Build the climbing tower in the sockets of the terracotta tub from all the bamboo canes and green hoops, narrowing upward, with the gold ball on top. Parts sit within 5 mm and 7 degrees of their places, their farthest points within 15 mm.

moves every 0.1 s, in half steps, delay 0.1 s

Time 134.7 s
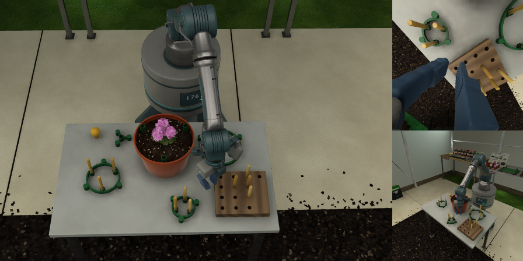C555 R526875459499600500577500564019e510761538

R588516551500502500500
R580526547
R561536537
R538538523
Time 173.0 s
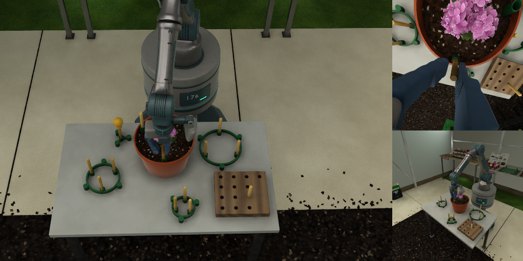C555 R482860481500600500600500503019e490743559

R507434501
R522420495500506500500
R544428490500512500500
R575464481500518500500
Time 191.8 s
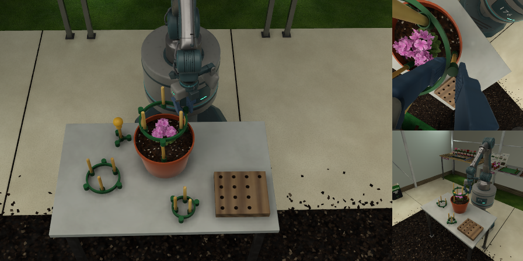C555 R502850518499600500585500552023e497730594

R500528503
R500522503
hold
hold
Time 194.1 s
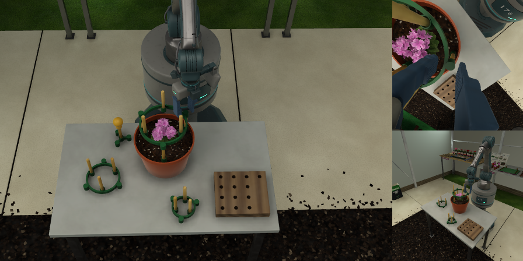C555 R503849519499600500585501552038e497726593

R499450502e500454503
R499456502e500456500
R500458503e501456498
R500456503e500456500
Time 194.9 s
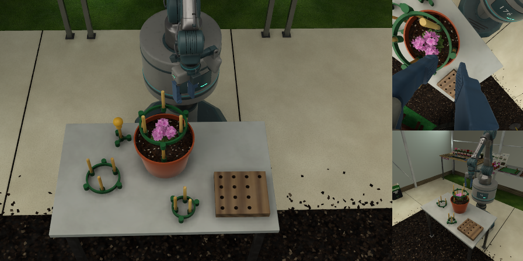C555 R503829519499600500585501552038e497707594

hold
hold
hold
hold
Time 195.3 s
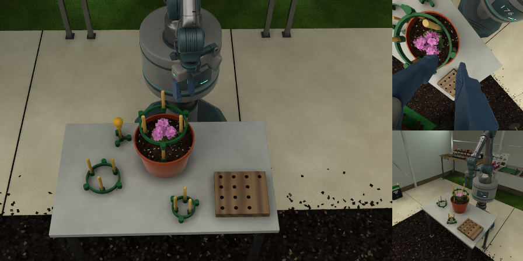C555 R503827519499600500585500552038e497704592

R496480489500504500500
R489464473501510498500
R477460445501516498500
R467472424500520500500
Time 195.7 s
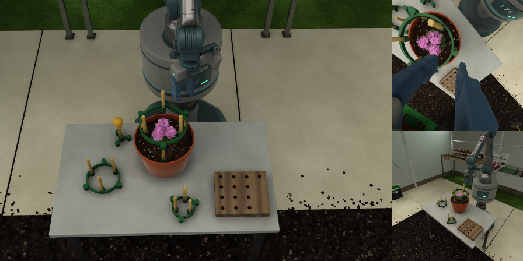C555 R502823516500600500587500550038e497704593

R457484408500522500500
R448498406499524502500
R437516415499524502500
R427532428499524502500
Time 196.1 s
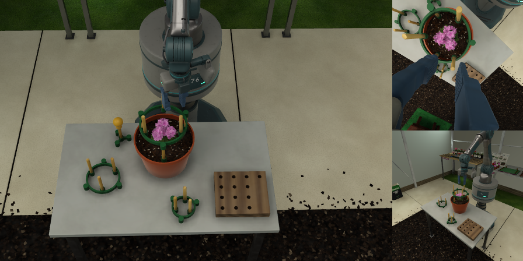C555 R494819499500600501593500536038e495707580

R420546440497524500500
R417556450497524500500
R418564461499524502500
R417568469499524502500
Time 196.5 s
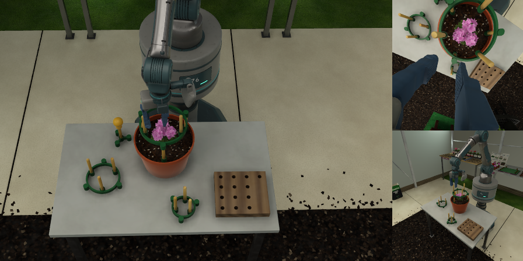C555 R478827485501600501598499519038e489714564

R418572474499524502500
R418576477499522502500
R424582479497522503500
R431588483497524503500
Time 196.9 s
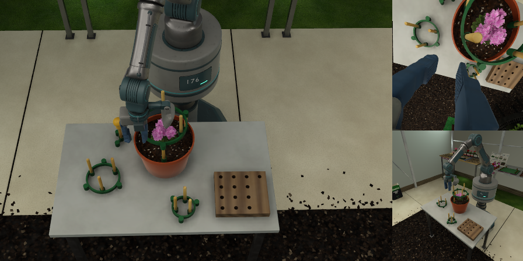C555 R461842478501600502600499503038e480722552

R442592486499524502500
R448598488499524502500
R455602489497524500500
R462606492497524500500
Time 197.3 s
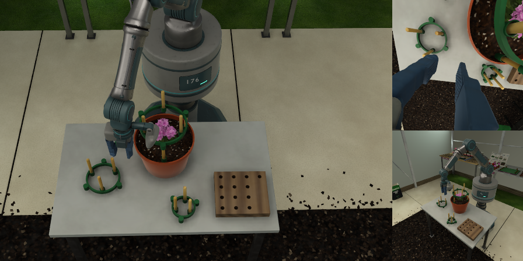C555 R449860474500600502599500486038e471734542

R469608493499524502500
R477610497499524502500
R484608497499522502500
R490602500499522502500
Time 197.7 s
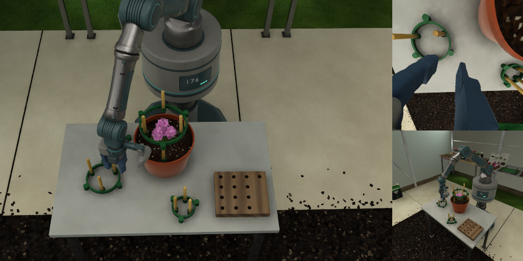C555 R442882472501600501595500469038e465748532

R494586501499518502500
R499566502499514502500
R500536503
hold
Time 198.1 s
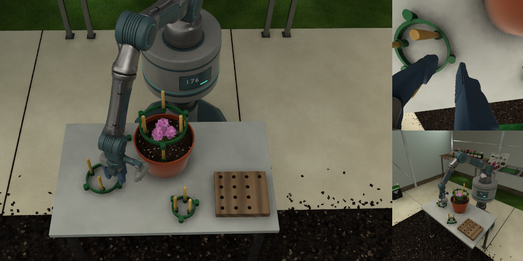C555 R440900472500600501590500457038e461761526

hold
hold
R502522501497500500500
R502542501
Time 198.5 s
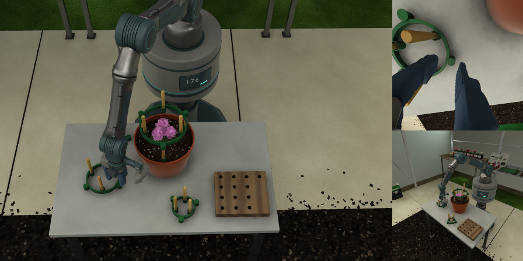C555 R440902472500600501590500456038e461762526

R500552503
R499544502
R495532503
R492520506
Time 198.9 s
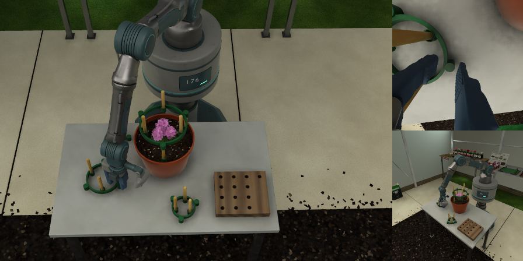C555 R440910472500600500590500456038e460768523

R493508505
hold
hold
R500500503500502500462
hold
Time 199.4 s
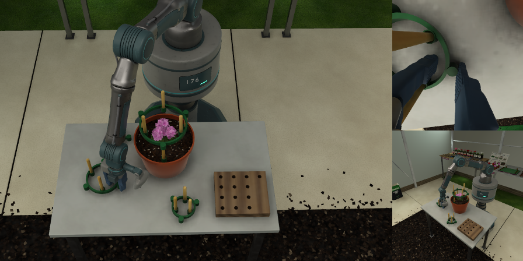C555 R439913473500600500590500456038e459770523

hold
hold
R502496501
R502476501
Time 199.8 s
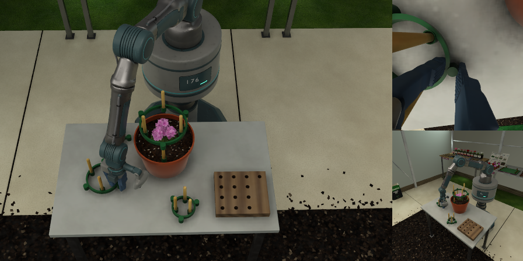C555 R439913473500600500589500455024e459770523

R502450501
R502422501
R502404504
R503390503
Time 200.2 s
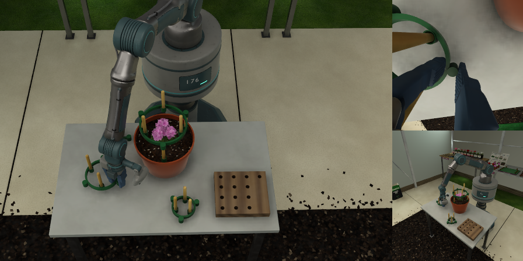C555 R439904473500600500589500455024e460763525

R505386504
R507386504
R511386506
R512386507500502500500
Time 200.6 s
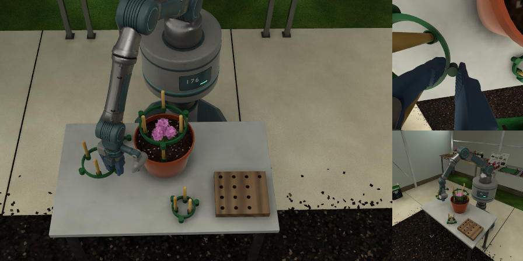C555 R440881473500600499589500455024e464747533

R515386507
R518388510
R522388511
R528390513
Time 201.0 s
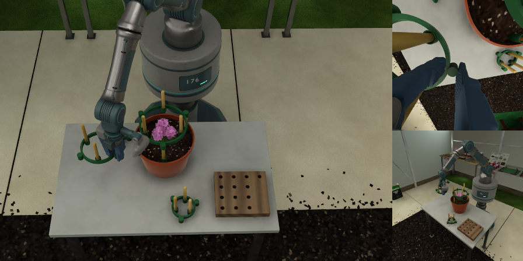C555 R443858474500600499589500454024e469733543

R535392513
R546398517503502500500
R554404519
R568416524
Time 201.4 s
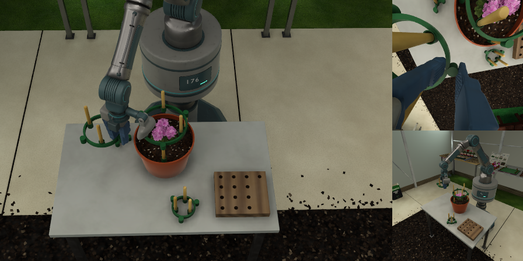C555 R449836477500600499589500454024e476722554

R583428529500500500500
R594444533
R600456535
R605466536
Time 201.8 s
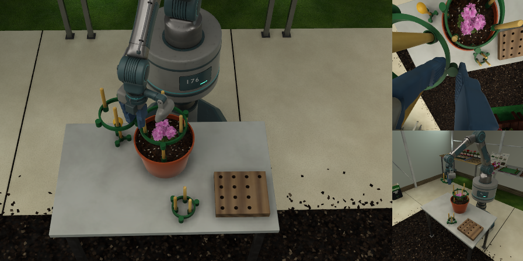C555 R465821482499600499589500453024e485714565

R606474538501502498500
R605494536
R594516533
R571536524
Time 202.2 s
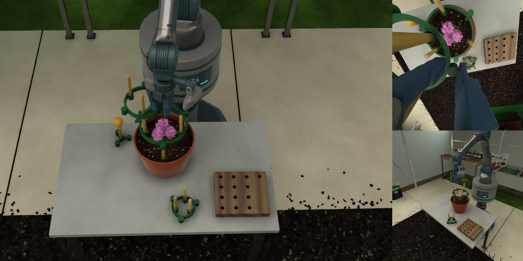C555 R486815489499600500588501453024e493709574

R544542515
R521532509
hold
hold
